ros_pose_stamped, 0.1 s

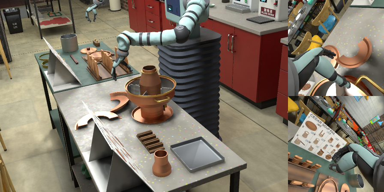R 502 -413 1123, -1 0 -100, 96 -29 -1, 14, tips 12 26 104, 18 53 106, 4 53 105. L 527 265 964, -35 3 -94, -92 16 35, 81, tips 13 10 103, 18 -89 104, 3 -89 105. Base. Camera 1051 1978 1687, -31 -84 -44, -92 38 -7
right_pose: {position: {x: 0.5025, y: -0.4131, z: 1.1233}, orientation: {x: -0.803, y: -0.596, z: 0.003, w: 0.002}}
right_gripper: {position: 0.0136}
right_thumb: {thumb_x: 0.0124, thumb_y: 0.0263, thumb_z: 0.1043}
right_index: {index_x: 0.0179, index_y: 0.0525, index_z: 0.1056}
right_middle: {middle_x: 0.0036, middle_y: 0.0525, middle_z: 0.1055}
left_pose: {position: {x: 0.5273, y: 0.2648, z: 0.9637}, orientation: {x: 0.634, y: -0.752, z: -0.127, w: 0.128}}
left_gripper: {position: 0.0806}
left_thumb: {thumb_x: 0.0125, thumb_y: 0.0101, thumb_z: 0.1031}
left_index: {index_x: 0.0180, index_y: -0.0892, index_z: 0.1042}
left_middle: {middle_x: 0.0033, middle_y: -0.0894, middle_z: 0.1052}
base: {forward: 0.0000, left: 0.0000, turn_left: 0.000}

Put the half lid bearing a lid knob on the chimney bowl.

right_pose: {position: {x: 0.5025, y: -0.4131, z: 1.1232}, orientation: {x: -0.803, y: -0.596, z: 0.003, w: 0.002}}
right_gripper: {position: 0.0143}
right_thumb: {thumb_x: 0.0125, thumb_y: 0.0269, thumb_z: 0.1043}
right_index: {index_x: 0.0180, index_y: 0.0529, index_z: 0.1054}
left_pose: {position: {x: 0.5286, y: 0.2350, z: 0.9237}, orientation: {x: 0.605, y: -0.770, z: -0.148, w: 0.139}}
left_thumb: {thumb_x: 0.0126, thumb_y: 0.0102, thumb_z: 0.1031}
left_index: {index_x: 0.0179, index_y: -0.0894, index_z: 0.1045}
left_middle: {middle_x: 0.0033, middle_y: -0.0900, middle_z: 0.1051}
base: {forward: 0.0001, left: -0.0001, turn_left: 0.000}
